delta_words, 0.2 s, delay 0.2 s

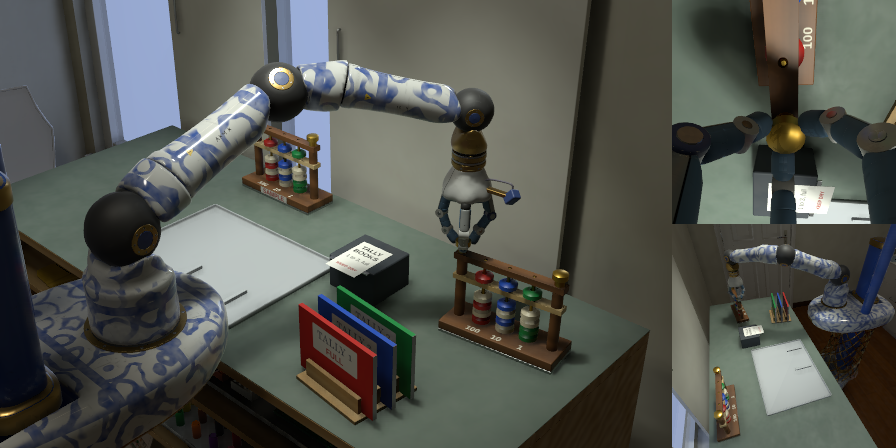R 219 845 1461, 0 100 1, -93 0 -36, 22, tips 0 -18 146, 17 10 146, -17 9 146. Base. Camera 1029, -1 49 87, 100 1 0

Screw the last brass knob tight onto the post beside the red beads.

R up 1 near 3 ccw 15 open 4t500499500i502501500m498501500 B500500500
